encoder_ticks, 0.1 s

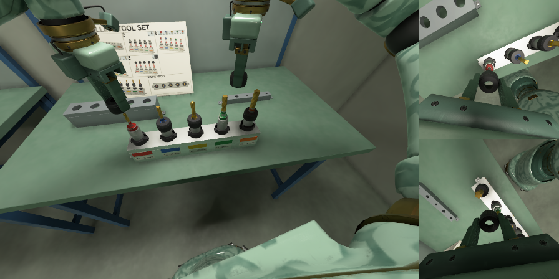R joints 126 42 -85 100 161 -136 -122, 491 -202 248, -1 -1 -100, -82 57 0, 40. L joints 115 23 -76 89 -133 139 149, 526 95 217, 0 0 -100, -72 -69 0, 40. Torso joints 213. Base. Camera 195 -25 419, 59 -20 -78, -32 -95 0
3481,2527,1085,3191,3884,502,655,40,3352,2310,1182,3056,533,3624,3744,40,213,0,0,2048

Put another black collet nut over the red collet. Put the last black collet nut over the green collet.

3456,2491,1118,3197,3878,503,451,30,3348,2309,1186,3056,534,3623,3751,30,212,0,0,2048
